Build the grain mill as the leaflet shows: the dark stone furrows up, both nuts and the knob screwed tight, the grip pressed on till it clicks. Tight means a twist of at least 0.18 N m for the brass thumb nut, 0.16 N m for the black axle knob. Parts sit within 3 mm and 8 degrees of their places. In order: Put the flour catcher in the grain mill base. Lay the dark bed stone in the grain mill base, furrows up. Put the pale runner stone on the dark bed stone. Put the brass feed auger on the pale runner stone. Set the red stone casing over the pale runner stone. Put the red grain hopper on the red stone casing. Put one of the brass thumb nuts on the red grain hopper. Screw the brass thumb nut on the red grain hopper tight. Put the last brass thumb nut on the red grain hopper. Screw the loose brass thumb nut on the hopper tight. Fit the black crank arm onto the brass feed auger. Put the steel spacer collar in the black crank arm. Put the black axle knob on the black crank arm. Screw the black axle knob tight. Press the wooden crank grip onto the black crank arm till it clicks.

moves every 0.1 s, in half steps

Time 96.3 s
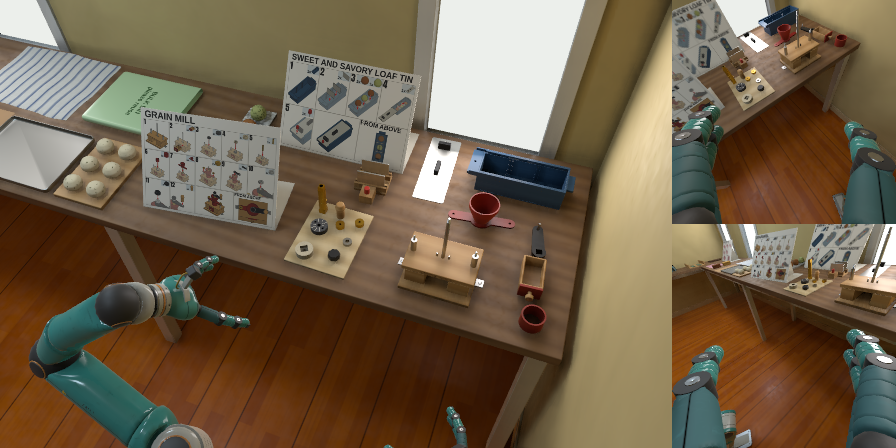C551 R532789354452534581588509548126t500425646i512574647m488574647e552842290 L436746410560562550551518416126t500575645i512426647m488426647e350765386

hold
R500496500e507494491 L500496500e497494494
R500486500e519480472 L498486500e490480483
R500472498e526464459 L498472498e487466474
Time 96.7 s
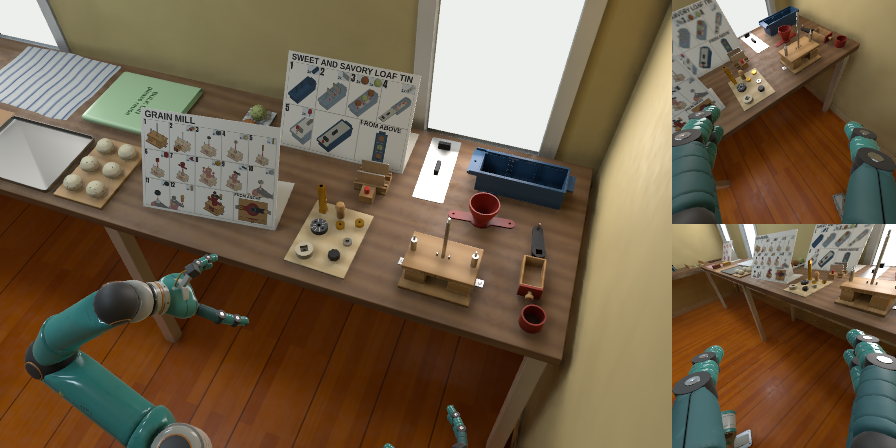C551 R532787354453535581588509548126t500425646i512574647m488574647e554840287 L436744410560562550551518416126t500575645i512426647m488426647e349763385

R498460498e527450457 L498460496e487454474
R498450500e526438460 L498450498500500498500e490448481
R500444500502500498500e524434466 L498444500e493446485
R500450498e515440471 L498450500502500500500e493448487
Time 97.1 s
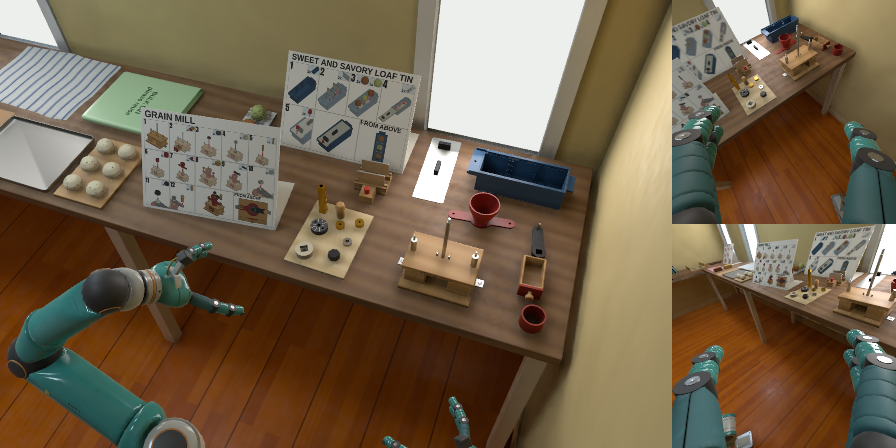C551 R532775354453534581588508547126t500425646i512574647m488574647e560827279 L435733410561561550551518416126t500575645i512426647m488426647e347751380

R500456498e509446475 L500458498502500500500e493452487
R500460500e502452476 L500462498e491456487
R500460500e502450476 L498460500e489454487
R502508498500500500500e492506495 L502508498e493500493
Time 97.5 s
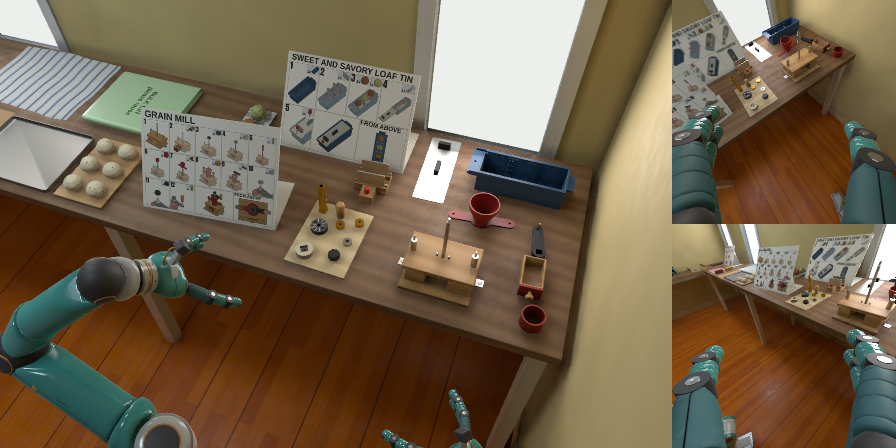C551 R532770354453534581588508548126t500425646i512574647m488574647e561817275 L436729411560562550551518416126t500575645i512426647m488426647e346742378

R502516498500500502500e501518510 Le503520506
R502510498500500500500e501514510 Le505512507
Re501512510
hold
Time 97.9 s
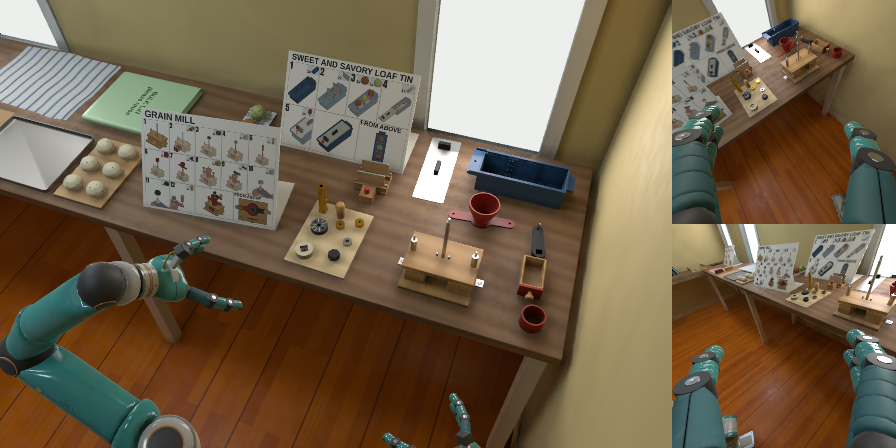C551 R532771354453534581588508548126t500425646i512574647m488574647e560820276 L435728409561561551551518416126t500575645i512426647m488426647e346745379

L500496500
R502498500
hold
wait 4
B501502500
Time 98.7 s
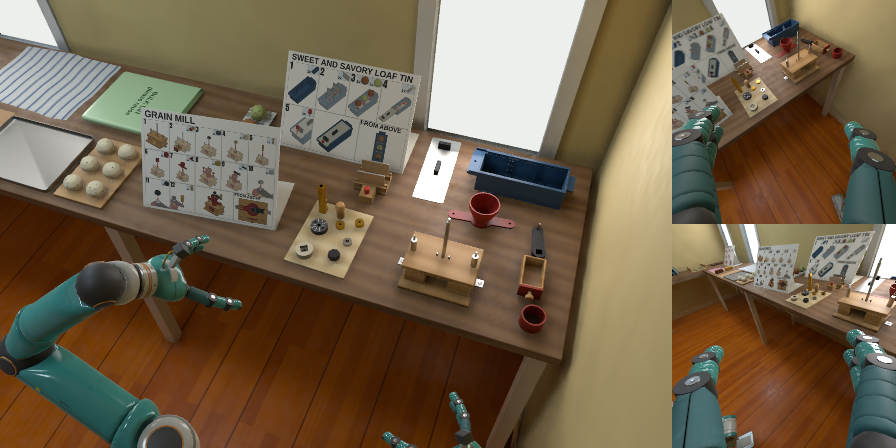C551 R532771354453534581588508548126t500425646i512574647m488574647e561820276 L435728409561561551551518416126t500575645i512426647m488426647e346745379

B504505500
B507509501
B510512501
B512515501
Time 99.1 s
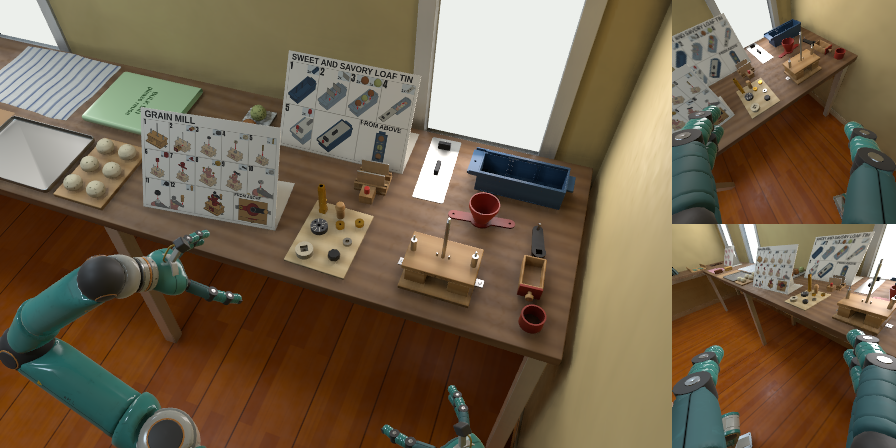C551 R531771358453534581587508548126t500425646i512574647m488574647e560819281 L435728414561561551552518416126t500575645i512426647m488426647e346745383

B514518500
B516521500
B519524501
B521527501
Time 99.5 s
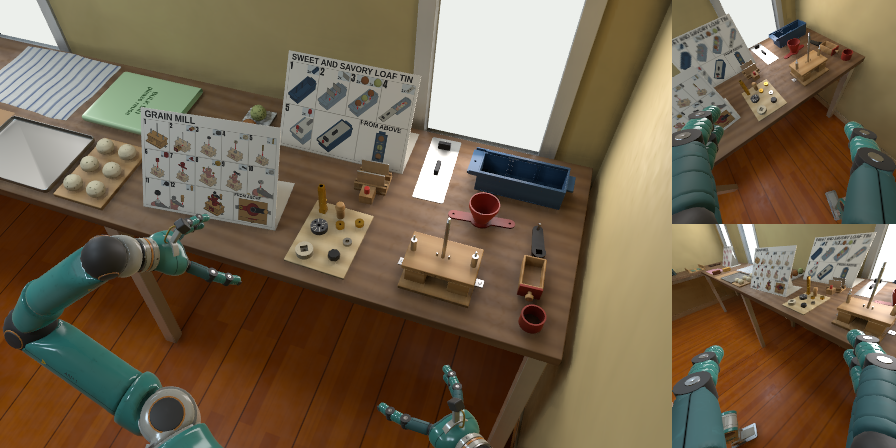C551 R530771370453534581587508548126t500425646i512574647m488574647e559819292 L433728425561561551552518416126t500575645i512426647m488426647e344745394

B523529501
B524531501
B526533502
B527534501
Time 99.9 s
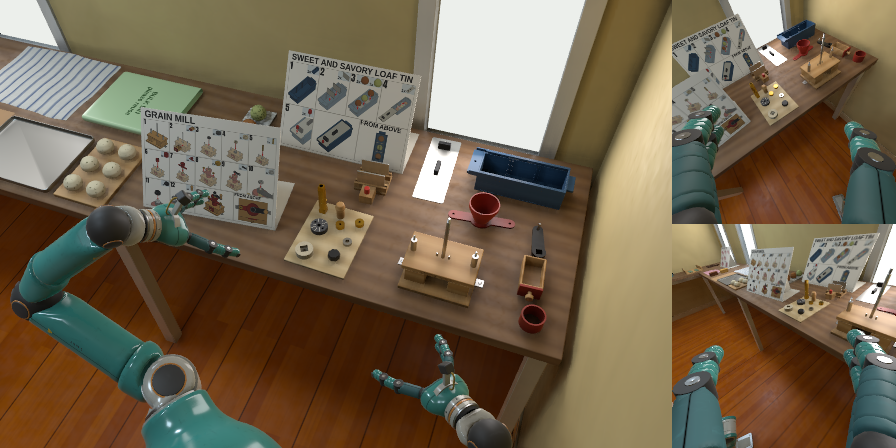C551 R528771387452534581587508548126t500425646i512574647m488574647e557819310 L431728442561561551552518417126t500575645i512426647m488426647e342745411

B529536501
B529537501
B530538502
B531539502
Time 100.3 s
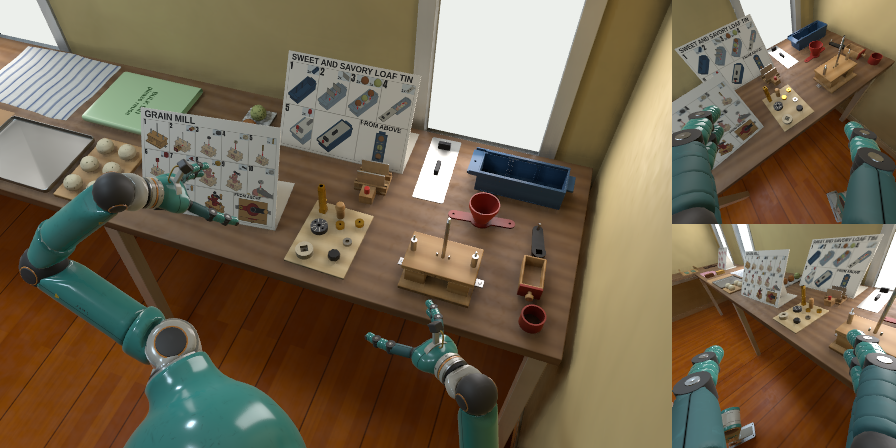C551 R525771405452534581587508549126t500425646i512574647m488574647e554819330 L428728460560561551552518417126t500575645i512426647m488426647e339745431

B531539502
B531539501
B531539501
B530538501
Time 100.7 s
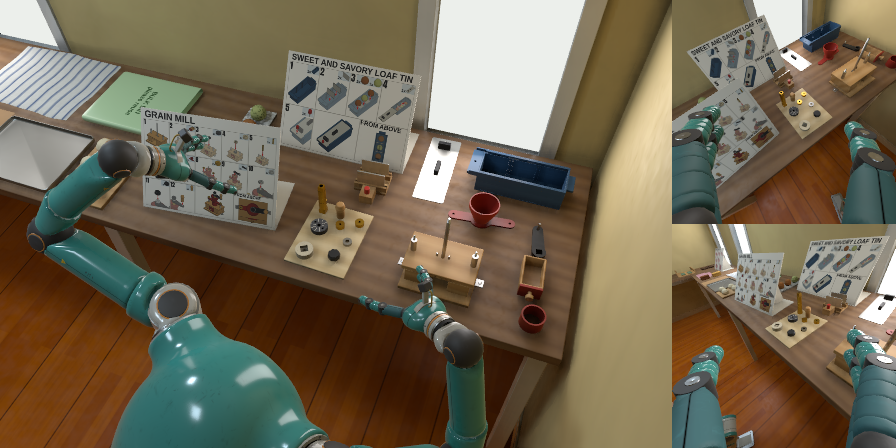C551 R522771430452534580587508549126t500425646i512574647m488574647e552819353 L424728484560561552553518417126t500575645i512426647m488426647e336745452

B529537502
B528536502
B528535501
B527533501
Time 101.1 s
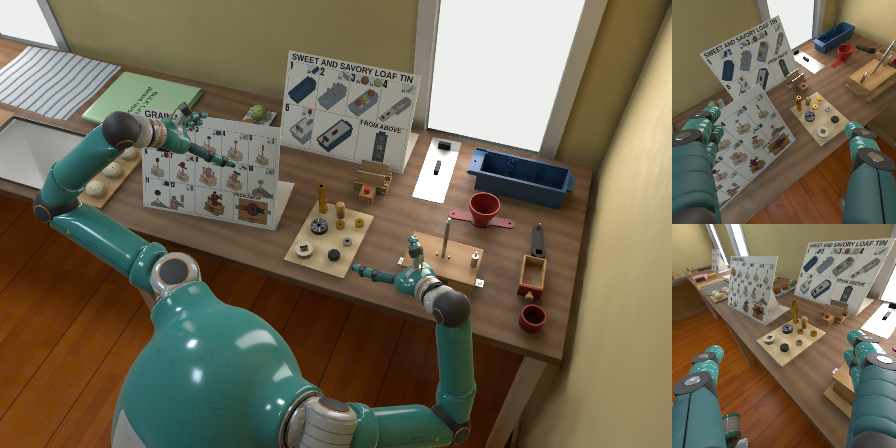C551 R519771448451534580587508549126t500425646i512574647m488574647e549819373 L421728502560561552553518417126t500575645i512426647m488426647e333745472

B525532501
B523529501
B521527501
R500500498 B519524501
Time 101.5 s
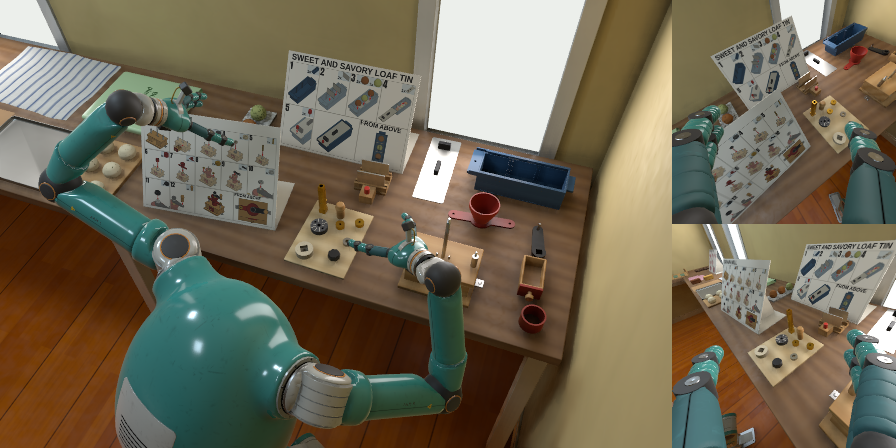C551 R516771467451534580586508550126t500425646i512574647m488574647e547819390 L418728520560561552553518417126t500575645i512426647m488426647e330745488

B517521501
B515519501
B512516500
B509512500
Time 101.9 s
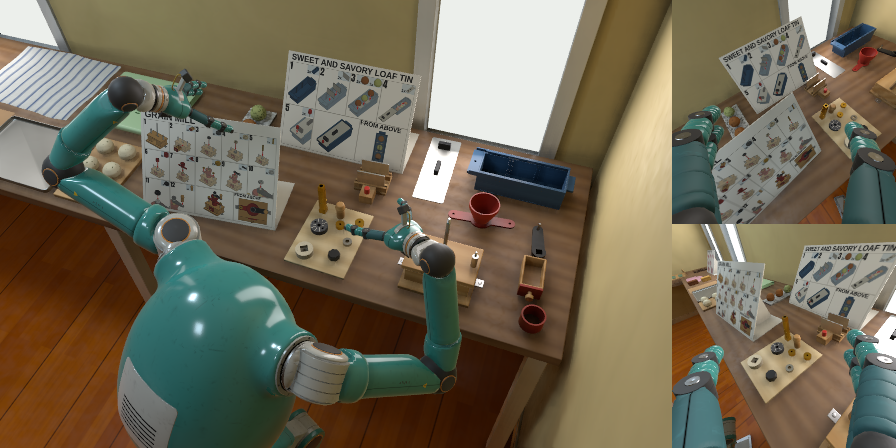C551 R515771477451534580586508550126t500425646i512574647m488574647e545820401 L417728530560561552554518418126t500575645i512426647m488426647e329745498

B507509500
B505506501
hold
hold
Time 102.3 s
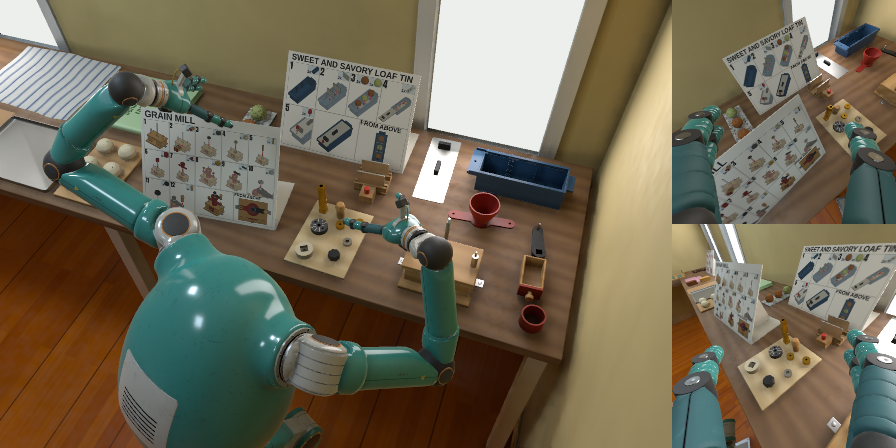C551 R514771482451534580586508550126t500425646i512574647m488574647e545820405 L416728535560561552554518418126t500575645i512426647m488426647e328745501

hold
hold
hold
hold
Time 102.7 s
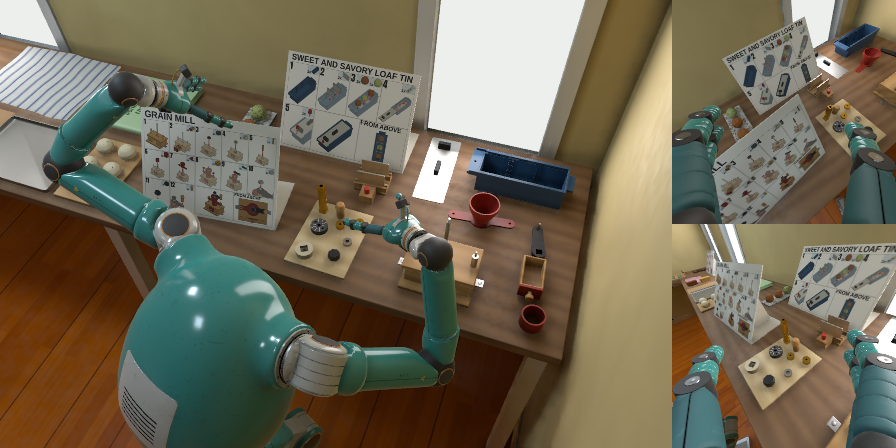C551 R514771482451534580586508550126t500425646i512574647m488574647e545820404 L416728534560561552554518418126t500575645i512426647m488426647e328745501

R500490498e510482483 L498490498e495488491
R498472498e520456464 L496474496e490470481
R498454498502500498500e521434456 L496456496502500498500e488454477
R498444498e518422460 L496444496e490446483
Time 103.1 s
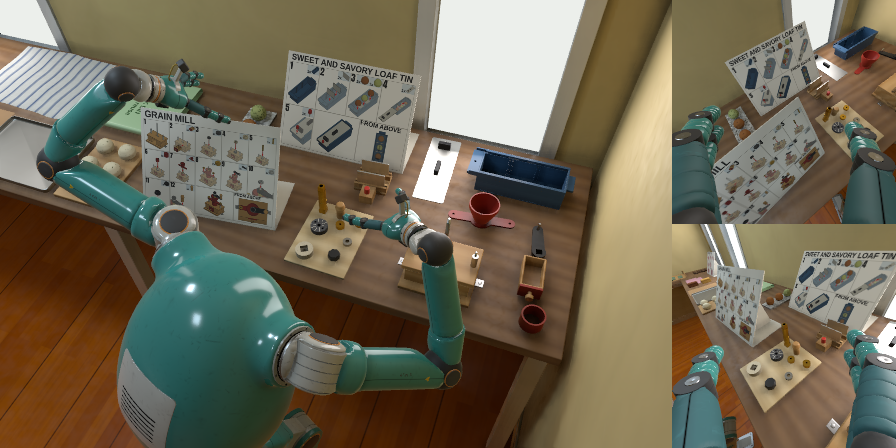C551 R514765481451534580586507550126t500425646i512574647m488574647e548811399 L415723534560560553554519418126t500575645i512426647m488426647e327739498

R498444498e512424465 L496444498e491444487
R500454498500500500500e503436470 L498454498500500498500e489448487
R500458500e497440472 L498458498e488450485
R500458500e495440471 L498458498e488446485
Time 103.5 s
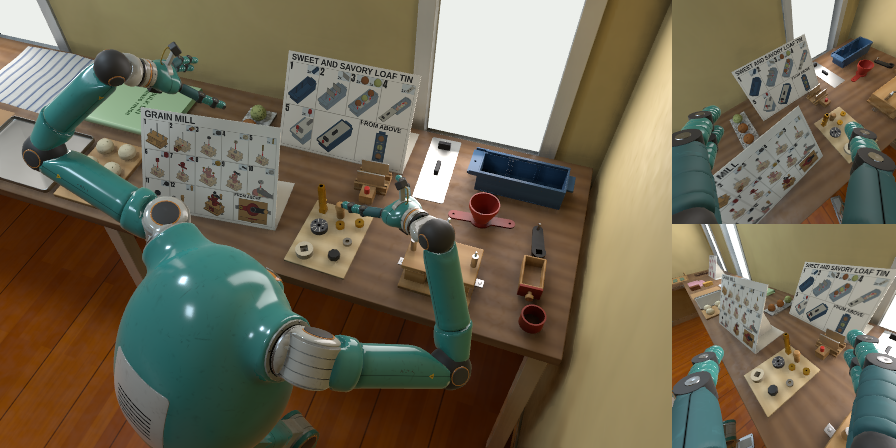C551 R514754481451534580586506550126t500425646i512574647m488574647e550795392 L415711533561559553554518418126t500575645i512426647m488426647e325727495

R500460500e493440469 L500460500e488442485
R502470500e489444467 L504468502500500502500e488442485
R504484502e483454466 L507482507e486444484
R504502504498500502500e487472472 L509498509498500502500e491462489
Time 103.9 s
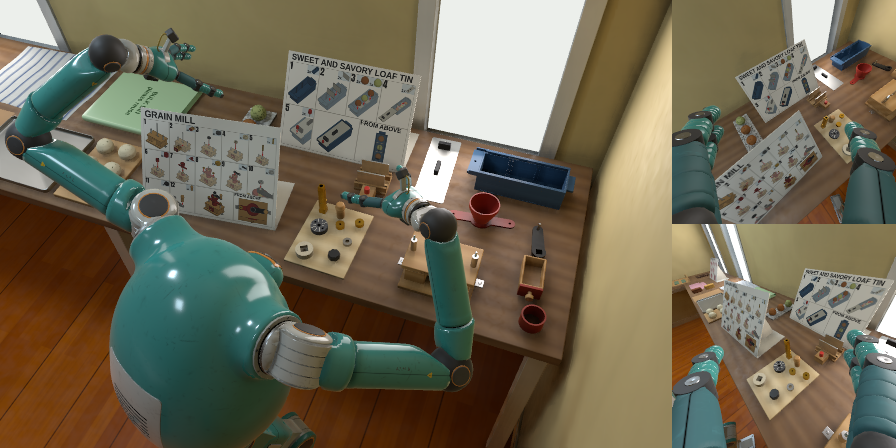C551 R514746481451534580586506550126t500425646i512574647m488574647e547783385 L415704533560560553554519418126t500575645i512426647m488426647e322715492

R502510504 L505506507498500502500e498484496
Le502498500
R500494500 L498496500
hold
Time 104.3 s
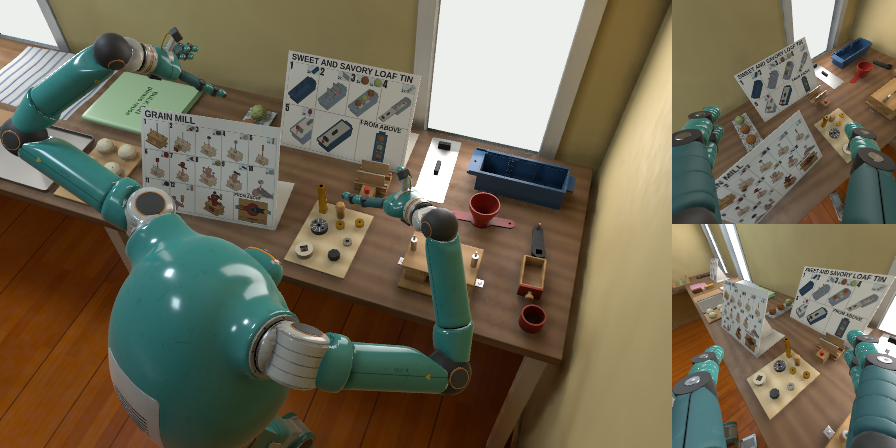C551 R514748482450534580586507550126t500425646i512574647m488574647e546782384 L416705535559561552554518418126t500575645i512426647m488426647e322713492

hold
R502498502
R507498511502502496500
R513500526507506491500e505492507
